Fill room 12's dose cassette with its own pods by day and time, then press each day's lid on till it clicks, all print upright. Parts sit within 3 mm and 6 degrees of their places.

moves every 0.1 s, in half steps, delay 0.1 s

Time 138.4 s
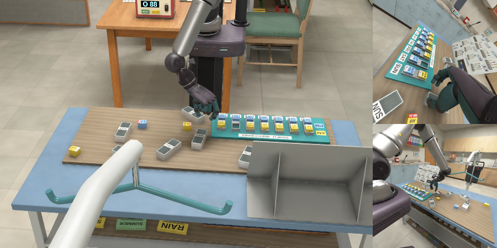C534 R515739623501600500592500460038t515520624i524573626m506573625r490540565l478540558e525618668

R345500461500558500500e435528479
R346500463500558500500l501499501e436530482
R347500461500558502500e438532482
R347500461500558502500e440536484
R347500461500558502500e440538484
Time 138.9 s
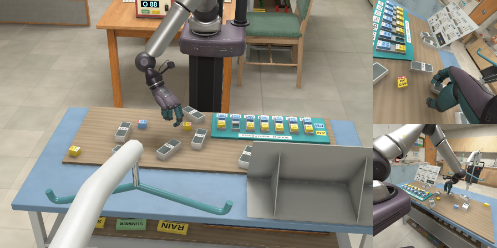C534 R483739614501600501568500427038t515520625i524573626m506573625r490540566l479539559e512624664

R347500461500558500500e441542487
R347498461500558500500e441546487
R347500461500558502500e443550487
R349498462500558502500e445554488
R349500462500558502500e445558490
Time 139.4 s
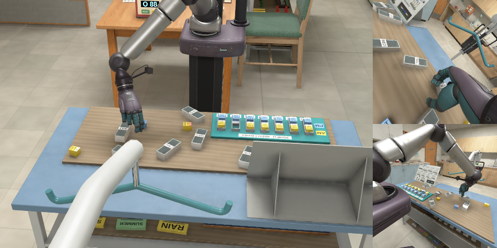C534 R451739605501600501532501405038t515520625i524573626m506573625r490540566l479539559e499633661

R349500462498558502500e445566490
R347506460498558502500
R349514460500558502500
R359520462500554502500
R372524467500550502500
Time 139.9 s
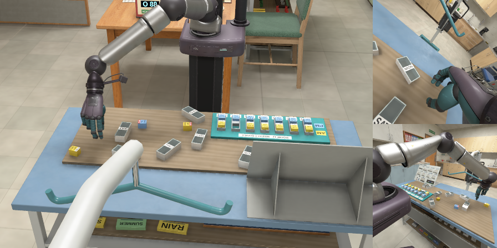C534 R418740597501600501490501400038t515520625i524573626m506573625r490540566l479539559e487647659

R399524473498540502500
R429522480498528502500
R462520487500516502500
R483518494
R496514499
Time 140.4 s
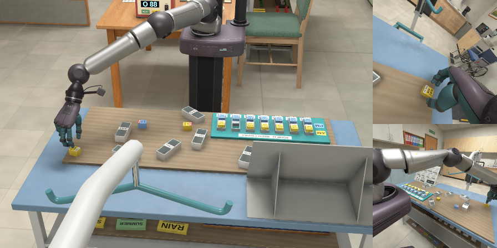C534 R398745591502600501464501407038t515520625i524573626m506573625r490540566l479539560e475664661

R502510500
hold
hold
hold
R502498502
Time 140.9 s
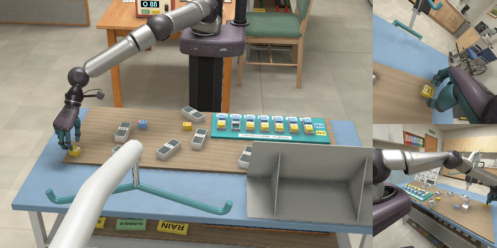C534 R397748591501600501463501407038t515520625i524573626m506573625r490540566l479539559e475666661

R502498502
R503498503
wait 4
R504504499498500502500
R507514495
R507522495
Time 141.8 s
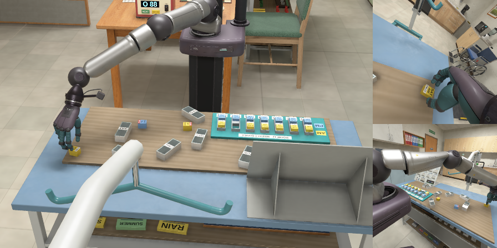C534 R398748591501600501463501407038t515520625i524573626m506573625r490540566l479539560e475666661

R505526497t500506500i500494500m500495500
R502522500
R502516502t500506500i500494500m500495500e500520498
Rt499506500i500494500m500495500
Rt499505500i500494500m500495500
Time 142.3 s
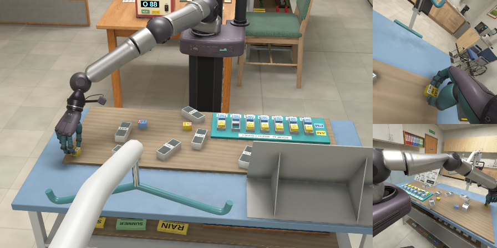C534 R398753590500600500463500407027t516526625i524567626m506569625r490540566l479539560e475669661

Rt500501499i500498499m500495500
R502500502t500504499i499497499m500499500
Rt501510498i499495499m500498499r500500499l500500499
R502496502t501515496i499493498m500496498r500500497l500500497
R502486502t502516496m500495498l501500497
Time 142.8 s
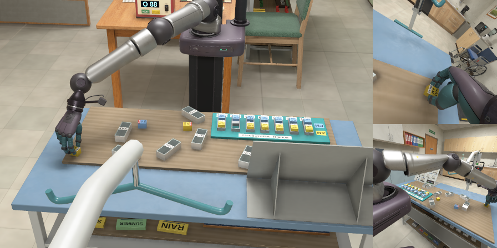C534 R398753590500600500463500407022t515528625i524564626m506565625r490540565l479539559e475670661

R502470502500498502500i499492498m500494498r500500497l501501497
R507452504r500500497l501501498
R517440506500494500500l500500498
R537436510500488500500r500500497l500500498
R560440516500478500500
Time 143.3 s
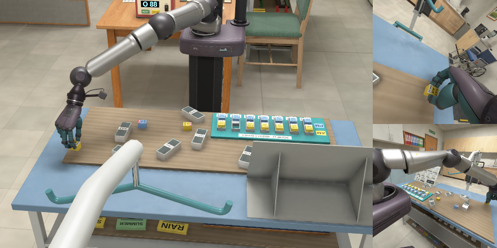C534 R400746591500600500465500406021t515529625i524564626m506565625r490540561l479540555e477664660

R593454523500468500500r500501497l500501498e556416490
R619472529500458500500e563416494
R638486533500452500500e566418498
R649494538500448500500r500501498l500501498e563422504
R653498539500446500500e562428506
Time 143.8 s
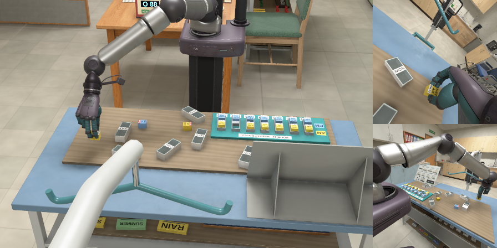C534 R421739595499600499490499400021t515529625i524564626m506565625r490541558l478541552e488647659

R657498539500446498500e560436507
R655500539502446498500m499493497r500502499e557444509
R655500539502446498500e557448511
R655500539502444498500e557454513
R655500539500444500500e559458513
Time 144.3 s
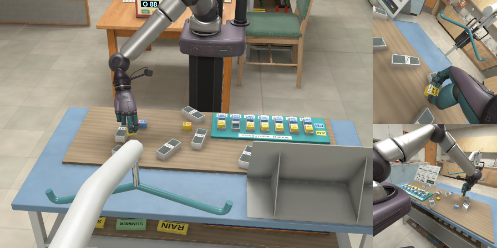C534 R453739603499600500529500404021t515528625i524564626m506565625r490543556l478541551e501632661

R655500539500444500500e559462513
R653498539500446500500e560464514
R653498539500446498500e560466516
R653500539502446498500e560470516
R653500539502446498500e560474517
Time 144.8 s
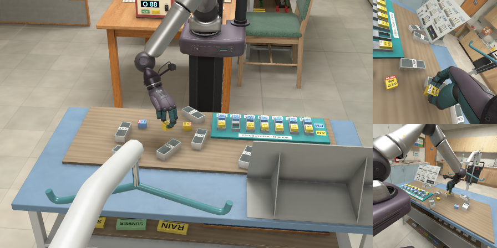C534 R486739611499600499564500423021t515528625i524564626m506565625r490543556l478541551e514623664

R653498539500444500500e562476518
R653500539500444500500e562478518
R653498539500446500500e564480518
R653500540502446498500e564486518
R651500540500448498500e563488520
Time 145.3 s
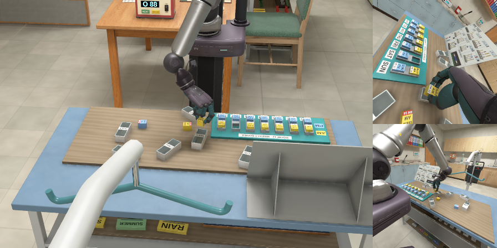C534 R518739619499600499589500454021t515528625i524564626m506565625r490543556l478541551e527618668

R642500536500450498500e558494517
R628504533500454500500e554498514
R601510527500464500500
R571516520500474500500
R540518513500484498500
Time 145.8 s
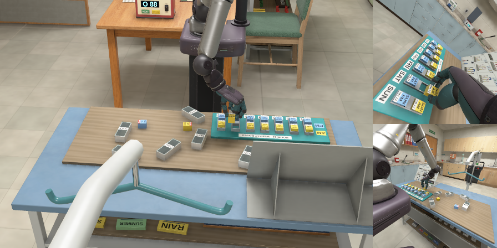C534 R545740625499600499599501485021t515528625i524564626m506565625r490543556l478541551e539616672

R517518506
R505514503
R500510502
hold
hold
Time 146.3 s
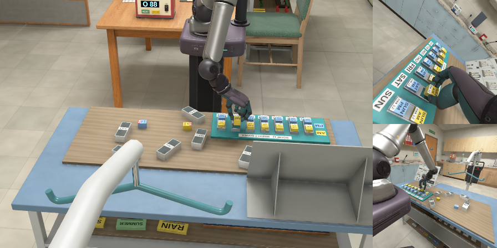C534 R549743626500600500600500490021t515528625i524564626m506565625r490543556l478541551e540619670

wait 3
R498500502
R496500501
hold
hold
R498498502
hold
hold
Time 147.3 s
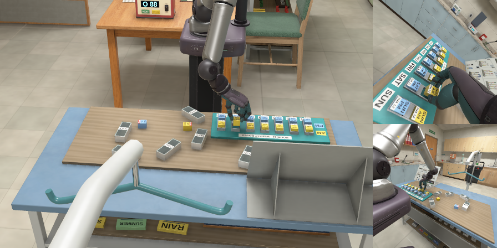C534 R549744626500600500600500490021t515528625i524564626m506565625r490543556l478541551e540619670

R497504503504504499500
R495512505507506497500
R495520505
R495522505
R497524503
R497524503
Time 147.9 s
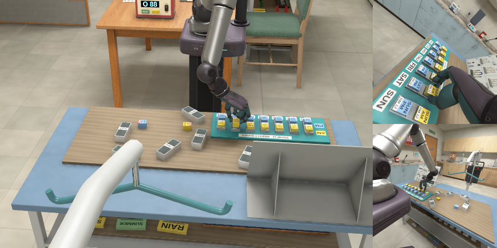C534 R548747627501600503599499488021t515528625i524564626m506565625r490543556l478541551e539621668

R500518502
hold
R498502502500500500500
hold
hold
Rt500507498i499495499m500497499
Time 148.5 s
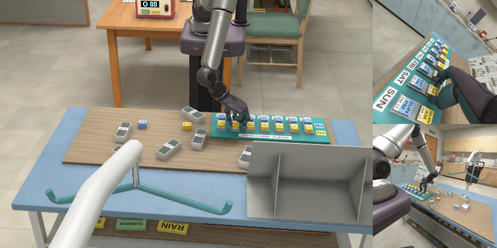C534 R548750627501600503599499487022t515527625i524565626m506565625r490543556l478541551e539623666

R500500502t500499500i500499500m500499500
Rt500498500i500502500m500502500
R498496502t500496500i500504500m500504500
R498484502t500494500i500508500m500507500r500499502l500499501e508494508
R498472502t500498500i500503500m500503500
R493460503t500489500i500512499m500512500r500498506l501498505
R485452503t500491500i500509499m500509500r500499504l501499504
R463450500500502500500r500497504
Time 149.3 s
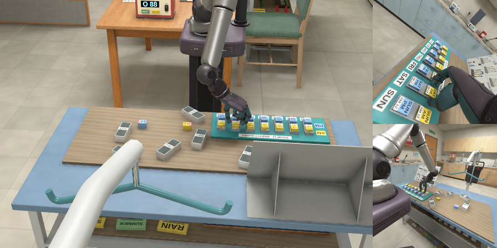C534 R548747627501600503599499488037t515521625i524572626m506573625r490542558l478540553e540621668

R441454499r500498503l500501503
R411468496r500499503l500500503e466490498
R386482497500502500500e456504486
R366494494l500500502e444516475
R355500496r500501501l500500501e435522471
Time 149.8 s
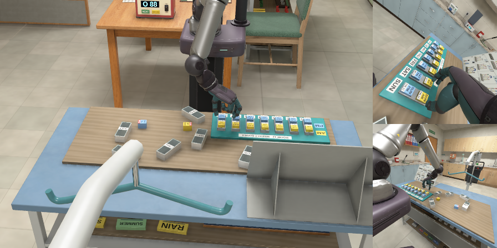C534 R535739626501600503599499487051t515513625i524580625m506580625r490539564l478540558e534617670

R351500495498502502500r500501501e428526472
R349500497r500501501e426530473
R349498495498502502500l501499501e424536475
R348498494e419540476
R349498495500502500500e417544479
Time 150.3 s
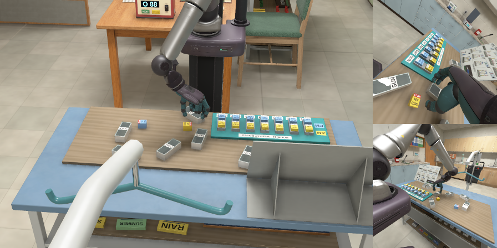C534 R504739624501600502599500485052t515513625i524580625m506580625r490540566l479539559e520623664

R349500497500504500500e414548483
R349500497e411552486
R349500495498502502500e408554492
R349506495498502502500e403562495
R351514495e400572500
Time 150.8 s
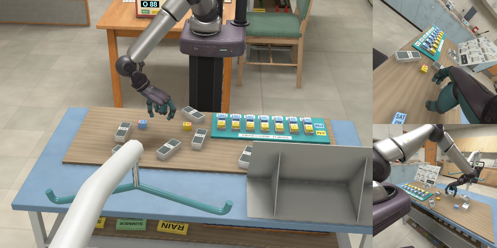C534 R472739623501600502599500483052t515513625i524580625m506580625r490540566l479539560e501633661

R362520496e401578504
R374524496498502502500e406580510
R402524498e426568512
R428524500e444558510
R461520501
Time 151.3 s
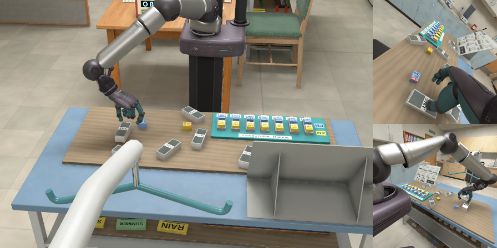C534 R444743621500600501598500482052t515513625i524580625m506580625r490540566l479539560e481648662

R482518500
R496514501500502500500
R500510500
hold
hold
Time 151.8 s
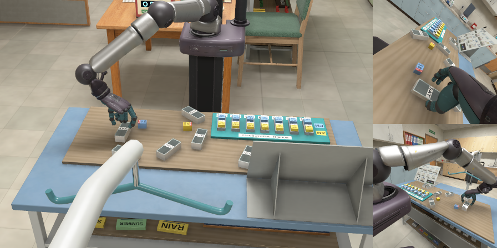C534 R439747621500600500598500481052t515513625i524580625m506580625r490540566l479539560e477654662

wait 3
R502498502
R503498503
hold
R504498501
hold
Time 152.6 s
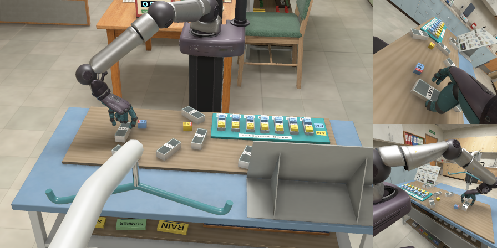C534 R439747621500600500598500481052t515513625i524580625m506580625r490540566l479539560e477654662

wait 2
R502514502500498502500
R502528500t500505500i500495500m500495500
R502532500
R500524500t500505500i500495500m500495500
R500512502t500505500i500495500m500495500
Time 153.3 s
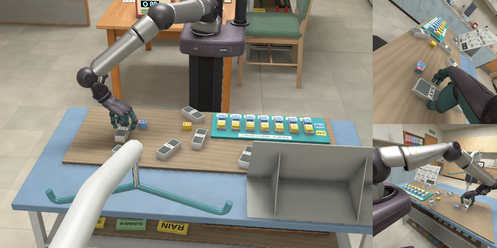C534 R439750621500600500598500482045t515517625i524576625m506576625r490540566l479539560e477656662

Rt500505500i500495500m500495500
Rt500505500i500495500m500495500
Rt500501499i499500500m501500500
Rt501514497i499495499m500495498r500500499l500500499
R502496502t503528492i498488497m500488496r500500497l500500497
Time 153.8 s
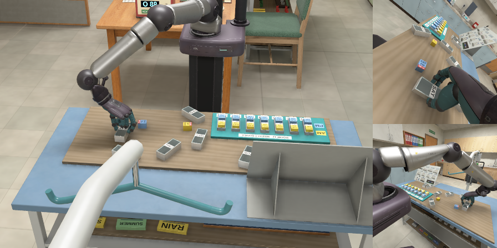C534 R439752621500600500598500482037t515520625i524572625m506572626r490540566l479539560e476657662

R502486502t504536487i498483495m499483493
R502470502t503534488r500500497l501500497
R508454502t503534488i498481495m499482494r499500497l501501497
R516442504
R536438504500498500500r500500497l500500498e535444498
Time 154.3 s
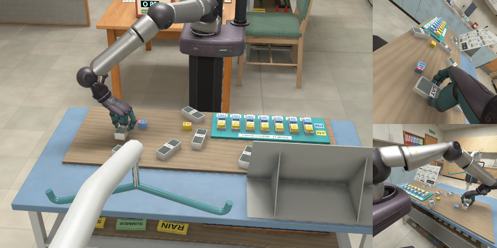C534 R439748621500600500598500482033t515523624i523571625m506571625r490540562l479539556e477654662

R560440507r500501497l500500498e555434494
R592450510e576426490
R616462514500498500500e590422493
R636478516500496500500r500501498l500501498e597424497
R646488518e598430503
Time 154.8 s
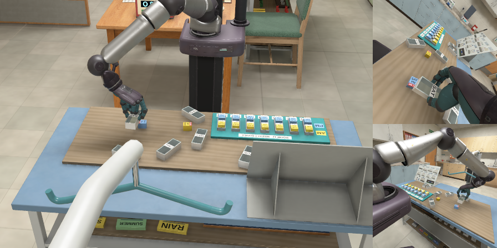C534 R453737622500600500599500483033t515523624i523571625m506571625r490541558l479540553e489639661

R649496519500496498500e595438507
R651498520r499501499l500501499e592442512
R651498520500496498500e589448516
R651498520500496500500e587450522
R651498520e585456525
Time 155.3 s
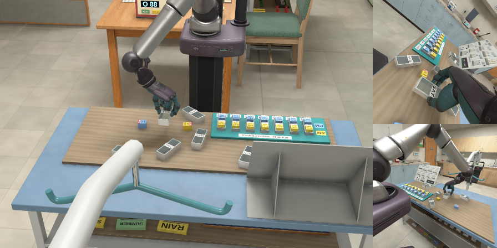C534 R484736626500600500599500485033t515523624i523571625m506571625r490542556l478541551e509626663

R651498520500496500500e580458528
R651498520e577464530
R649498519e573466531
R649500519500498500500e571472532
R647500519500496500500e566474533
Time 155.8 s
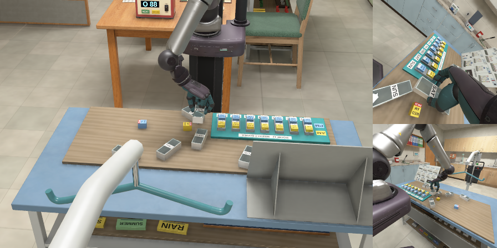C534 R515736629499600500599501488033t515523624i523571625m506571625r490542556l478541551e526617669

R639500519e560480532
R625502518500496498500e554486526
R599508514
R571516512
R539520507
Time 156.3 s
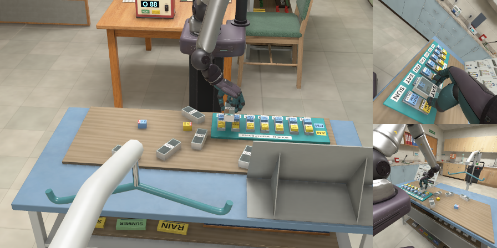C534 R544737633500600500600500490033t515523624i523571625m506571625r490542556l478541551e539613675

R518518504t502534487i499482495m500483493r500501500
R504514501
R500510502
hold
hold
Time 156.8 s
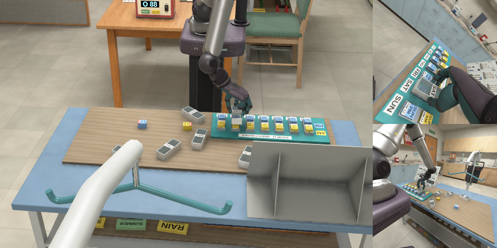C534 R549741633500600500600500490033t514523624i525570625m506571625r490543556l478541551e540614674

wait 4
R496498501
Rt504534488i497483495
hold
hold
hold
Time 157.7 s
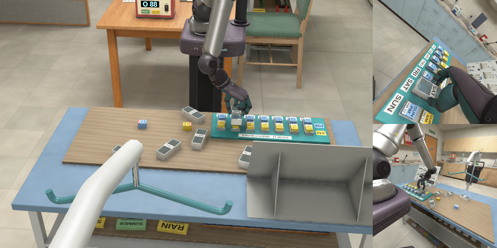C534 R549741633500600500600500490033t514523624i524571625m506571625r490543556l478541551e540615674

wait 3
R498510502500502500500
R498520502500506498500t505534488
R498528502
R498530502
R498528502
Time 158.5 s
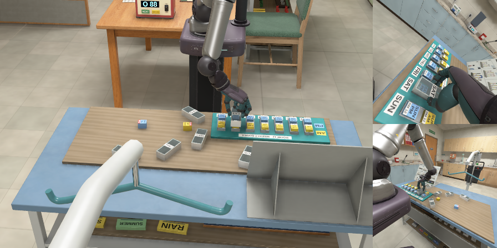C534 R549744633501600501599499488033t515523624i524571625m506571625r490543556l478541551e540616672

R500528502
R498520502
R498510502
hold
hold
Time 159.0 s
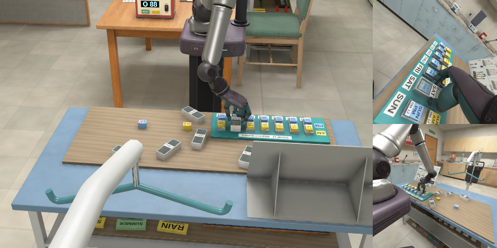C534 R549749633501600501599499488033t515523624i524571625m506571625r490543556l478541551e539620669

R498500502t503527492i499487496m499487495
R498502502t501509498i500495499m500495499
R498500502t500499500i500501500m500501500
R498496502t500497500i500503500m500503500e506502501
R498486502t500495500i499505500m500505500e506494508
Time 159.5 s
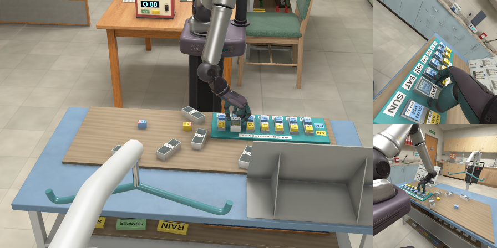C534 R549749633501600501599499488036t514521624i524572625m506572625r490543556l478541551e539620669

R498474502t500497500i500503500m500502500r500499502l500499501e505486513
R494460501498502500500t500493500i500506500m500506500r500498503l500499504e500474520
R486454497500508500500t501495500m500504500r500499503l500499503e497470524
R466454488500518500500r500498506l501499505e487472522
R444462477500530500500m500501500r500499505l501500503e478480514
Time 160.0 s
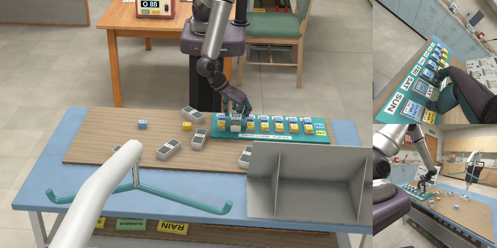C534 R547743632501600500599499485051t515514624i524579625m506579625r490542559l478540554e540616672

R414474464500544500500r500500504l500500503e467490503
R392488453500558500500r500500502l500500502e459500491
R373496445500568500500r500500502e453508483
R362498440500574500500t500501500l501500501e453514479
R356498437500576500500l501500501
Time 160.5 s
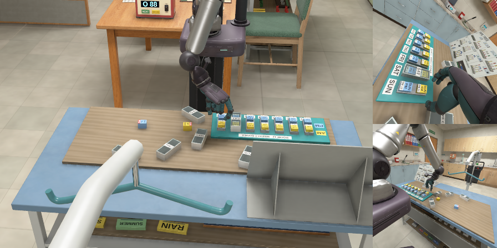C534 R527739623501600500587499450052t515513624i524580625m506580625r490541565l478540558e533614672

R356498437500576500500r500500501
R356500437500576502500l500499501
R356498437498576502500e464524478
R356500437498578502500e470528477
R356500437500578502500e473532475
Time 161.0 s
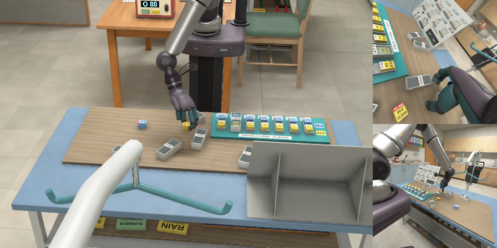C534 R497739610501600500547500412051t515514624i524580625m506580625r490541566l478539559e523618668

R356500437500578502500e473536473
R359500435500576502500e476540472
R358506437500578502500e475552466
R359512435500576502500e476562462
R366518439500572502500e478572460
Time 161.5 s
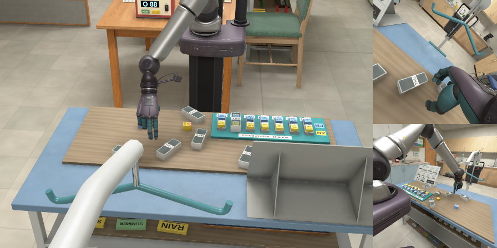C534 R468740596501600501493501400051t515514624i524580625m506580625r490541566l478539560e517626662

R379522444498566502500e484578460
R405522456498552502500
R433522469498538502500
R463520481500522502500
R483520492
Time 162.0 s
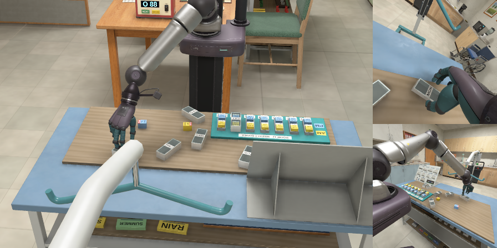C534 R446744586501600500454500411051t515514624i524580625m506580625r490541566l478539560e514640655

R494514499
R500512502
hold
hold
hold
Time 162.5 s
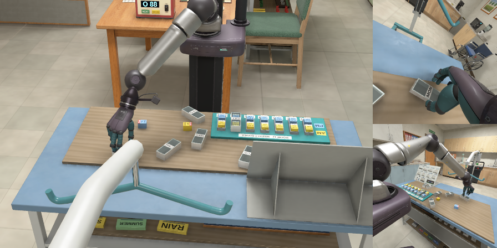C534 R445747585500600500452500412051t515514624i524580625m506580625r490541566l478539560e513644653

hold
hold
hold
R502498500
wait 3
R502512502
R504526501t500505500i500495500m500495500
R504530501
